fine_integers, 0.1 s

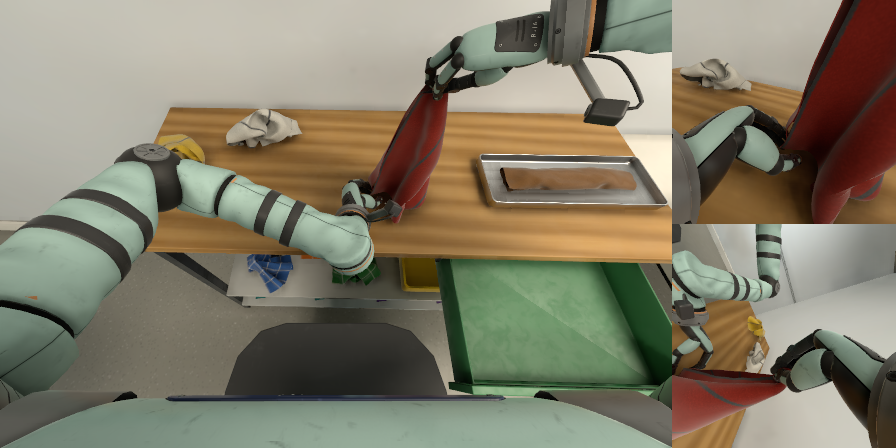R 443 -139 1133, 44 25 -86, 0 96 27, 0, tips 11 39 102, 19 40 103, 3 45 105. L 448 -83 885, 45 -65 -62, -82 -57 0, 18, tips 13 -24 104, 18 -55 105, 4 -54 106. Base. Head 0 55. Camera 125 -2 1355, 47 0 -88, 0 -100 0
44317,-13937,113305,803,26608,3726,0,1101,3911,10151,1873,3963,10338,342,4509,10521,44790,-8320,88503,22218,-11665,10818,1789,1293,-2408,10434,1767,-5478,10539,353,-5436,10558,0,0,0,-16,9590

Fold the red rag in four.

44302,-13936,113318,805,26606,3726,0,1500,5194,9551,1680,3206,9962,392,3789,10171,44794,-8411,88645,22220,-11666,10817,1826,1304,-2374,10441,1770,-5499,10544,355,-5428,10561,-3,0,0,-16,9585
